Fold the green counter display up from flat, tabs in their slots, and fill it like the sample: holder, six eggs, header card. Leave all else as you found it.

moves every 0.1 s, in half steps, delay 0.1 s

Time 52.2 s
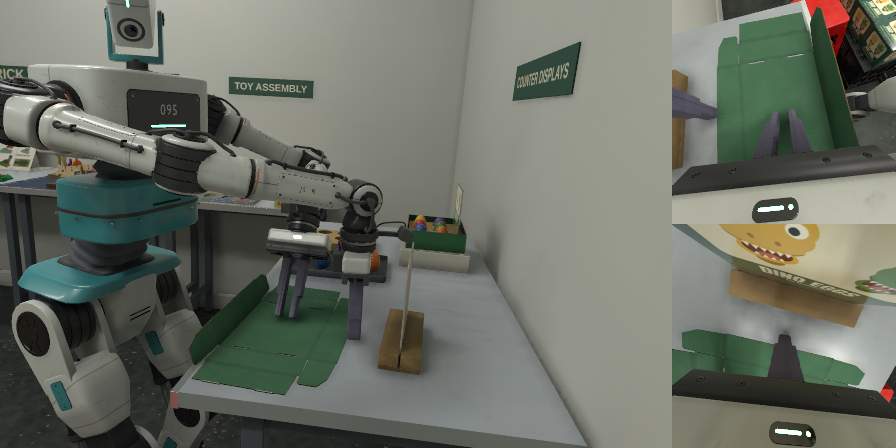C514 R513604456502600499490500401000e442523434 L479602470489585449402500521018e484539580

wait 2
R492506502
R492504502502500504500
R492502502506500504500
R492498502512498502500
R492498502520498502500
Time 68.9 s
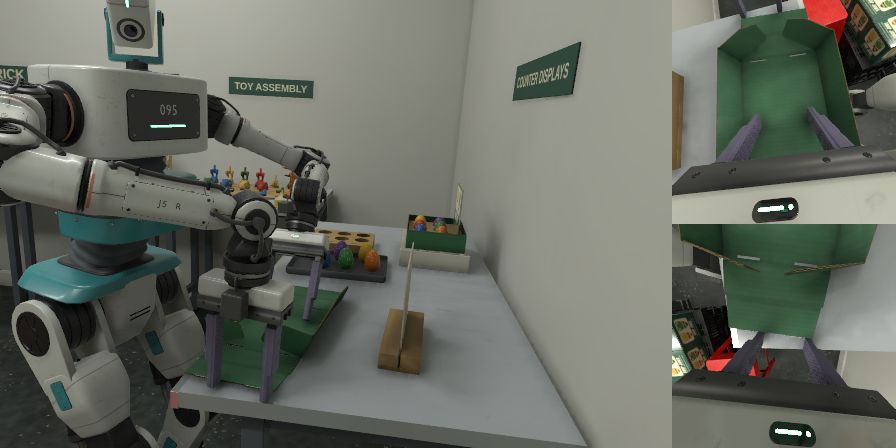C514 R469603408494600499597506476074e404518384 L478602471489586450403500523086e484539579

R504504514498494474500
R502500514500504480500
R502496516504510494500
R502494516506504506500
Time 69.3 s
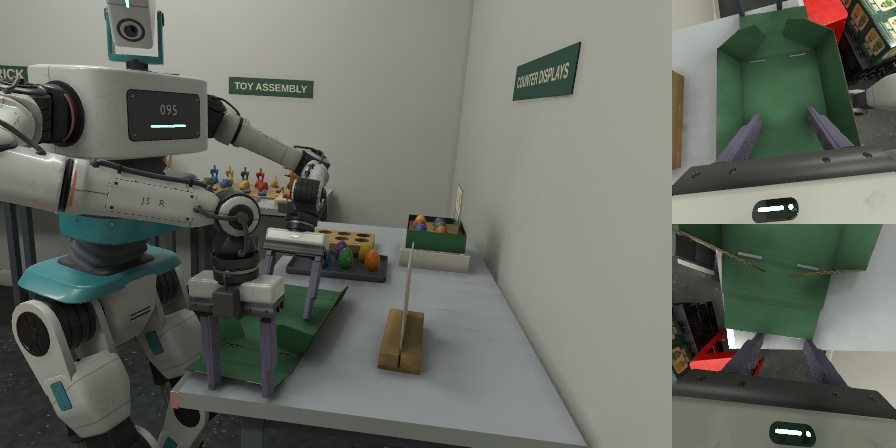C514 R469603408506600497597493476074e399518381 L478602471489586451403500522086e484539579

R504488518508494516500
R506478520508490518500
R508470522508492514500
R508468526508492510500
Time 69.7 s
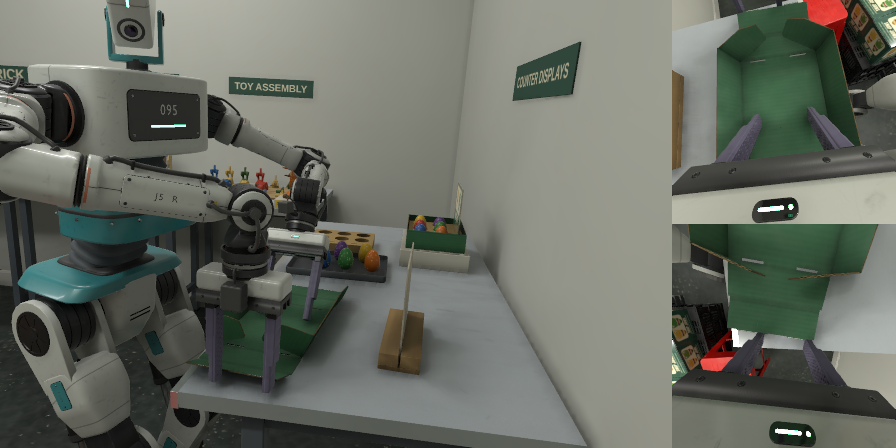C514 R469599410496600499597504478074e405517384 L478602471489586451403500522086e484539579

R508472528506494508500
R510482530504496506500e522490512
R510496528502498506500e524492514
R506516524502500508500
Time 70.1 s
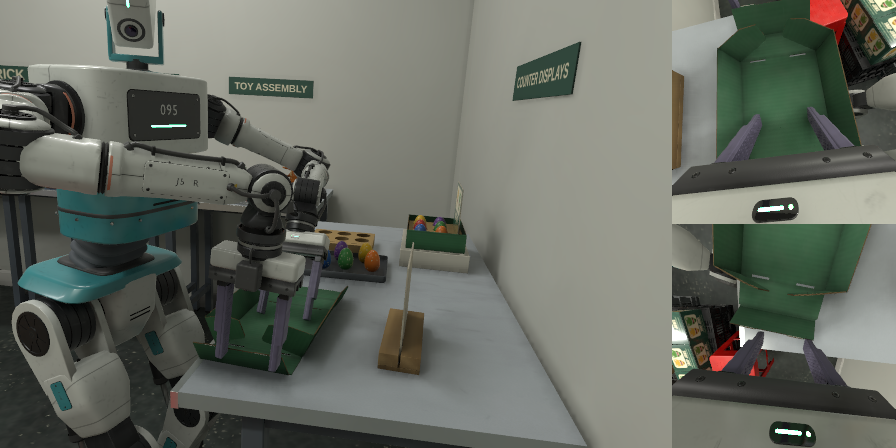C514 R471594414491600501598509480074e408515385 L478602471489586451403500522086e484539579

R506530520504502512500
R506536514506504514500
R504534510504502514500
R504520508502498512500
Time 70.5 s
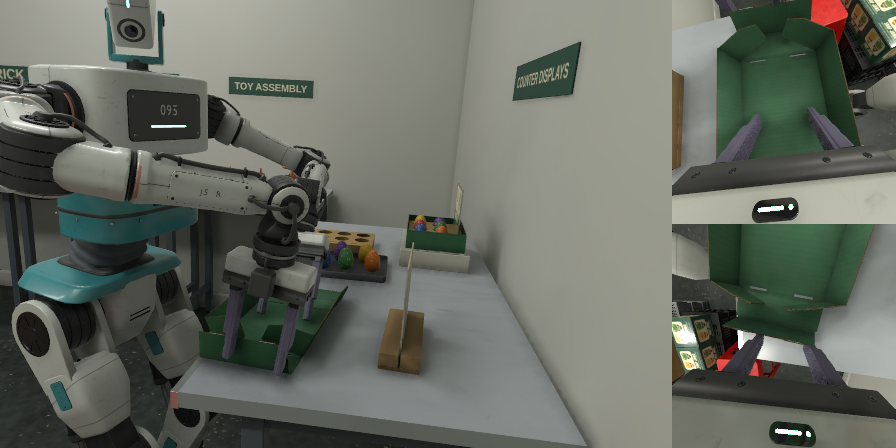C514 R472599419482598504596518479074e415518390 L478602471489586451403500522086e484539579

R504512510502494510504
R504498508498494508500
R502490508494498510509
R500482512490502512500
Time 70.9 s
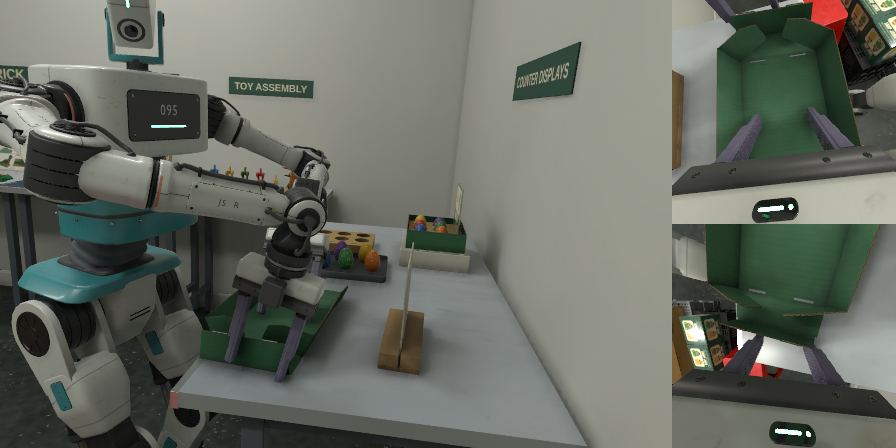C514 R472600420475597503595525481074e420519395 L478602471489586451403500522085e484539579

R502476514488504512507 L494524500
R502472518494506512500
R502470522500510510506
R502472530506514506500
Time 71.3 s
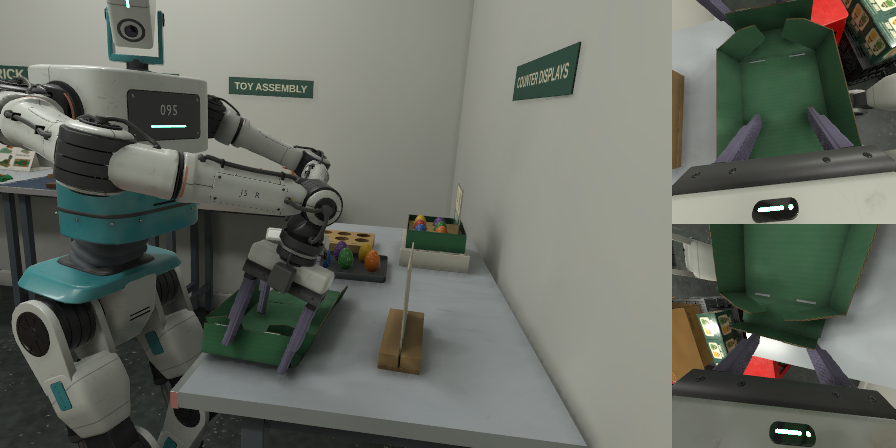C514 R472596422466594496591532474088e426517400 L478602471489586451402500522085e484539579

R504472534510516502506
R502476542512518498500 L494524502
R504480546512522494505e488494486 L496526504
R504488550514524492500e484496482 L496526506
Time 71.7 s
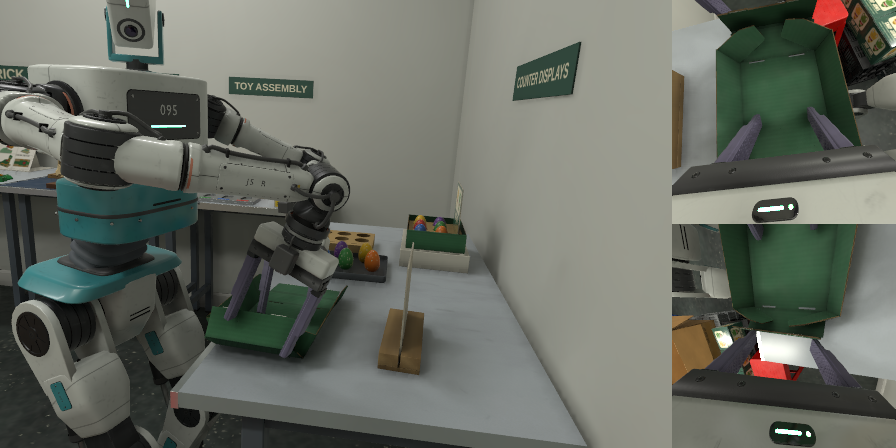C514 R472588429465593506585535461105e425515400 L478602471489586451403500522085e484539579

R504490540514526494500 L496528508
R504494522510516496500
R502498506
hold
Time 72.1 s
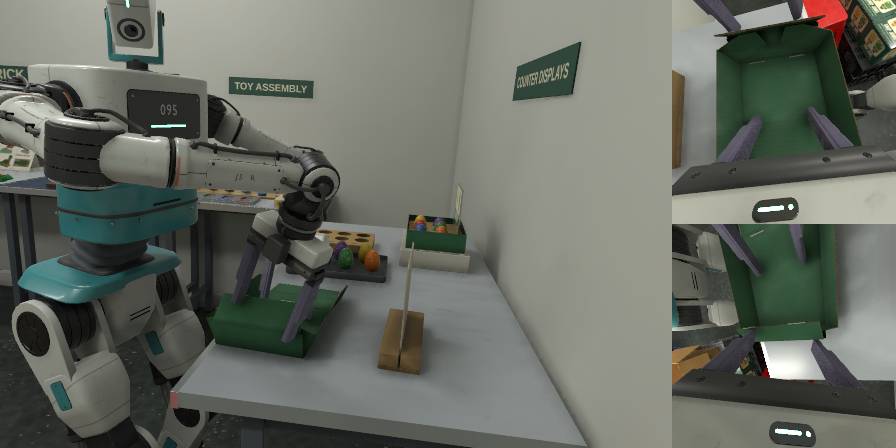C514 R472587436471594518581534452105e423516397 L478602471489586450403500522085e484539580

hold
hold
R502508508492512490500 L498528508
R502514514482522480500 L500528506
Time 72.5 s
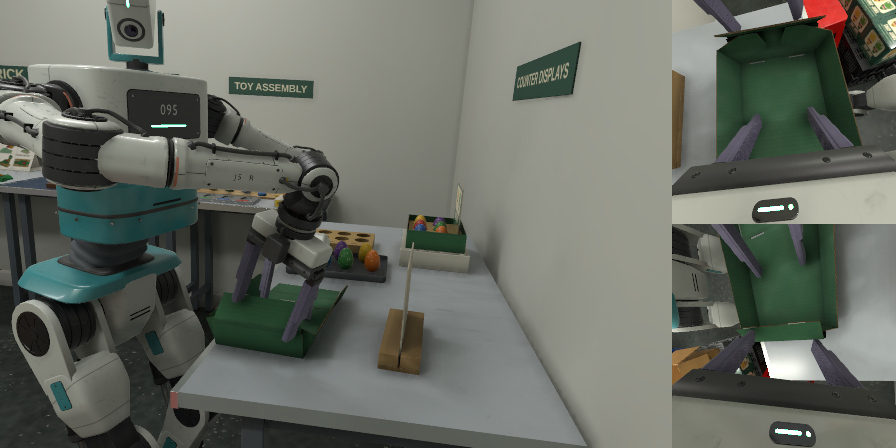C514 R472586436471594518581535452105e423516397 L478602471489586449403500522085e484539580

R502516510478520478500
R504520508476514478500
R502522504476510478500 L500530508
R502520500476506480500
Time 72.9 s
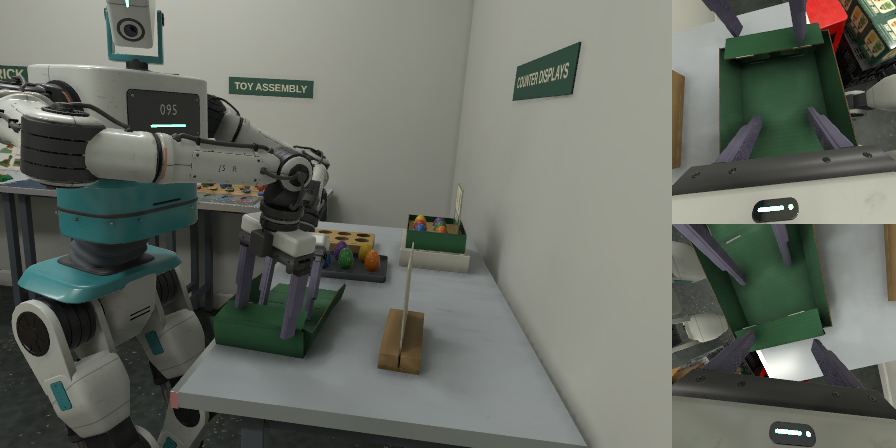C514 R473590439491600503576509436106e418514393 L478602471489586449403500522085e484539580

R502520498478500480500 L502530510
R502520500478492482500e506490504 L502532512
R500518496478490484500 L502532514
R502514494478490484500
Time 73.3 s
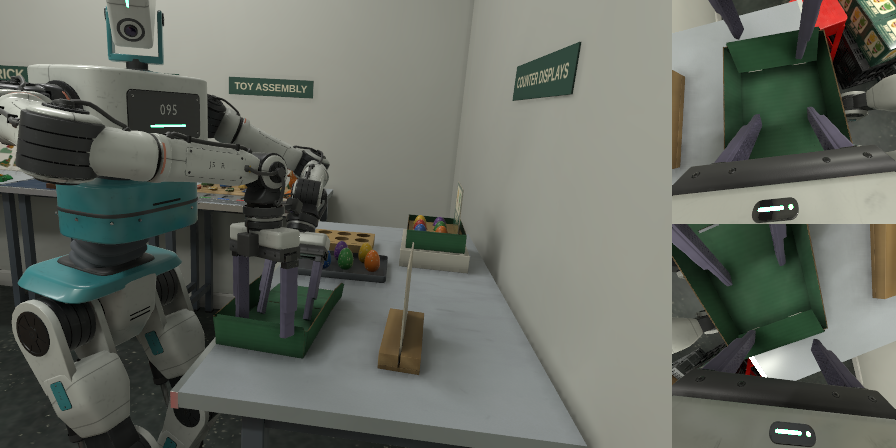C514 R473593440505599489577489437105e419513393 L478602471488585449403500522085e484539580

R500508490482486482500
R500500486484478484500
R502498486486472488500 L502534516
R504498492490468490500
